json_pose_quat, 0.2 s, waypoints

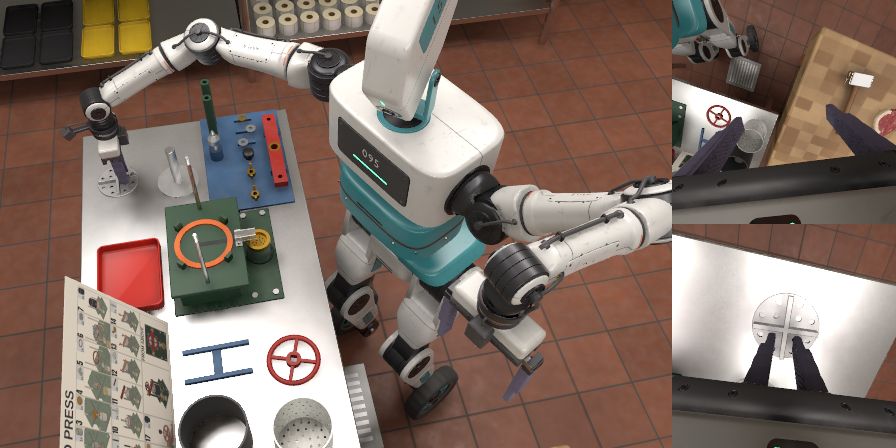R 447 -618 20, -1 0 -100, -43 -90 1, 27. L 304 421 439, 0 0 -100, 0 100 0, 128. Base. Camera 756 598 1409, -38 -43 -82, -77 64 1
{"right": {"position": [0.447, -0.618, 0.020], "rotation": [0.003, 0.975, -0.220, -0.003], "gripper": 0.027}, "left": {"position": [0.304, 0.421, 0.439], "rotation": [0.000, 0.000, 1.000, 0.000], "gripper": 0.128}, "base": [0.000, 0.000, 0.000]}

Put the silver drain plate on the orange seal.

{"right": {"position": [0.447, -0.618, 0.012], "rotation": [0.003, 0.975, -0.220, -0.002]}}
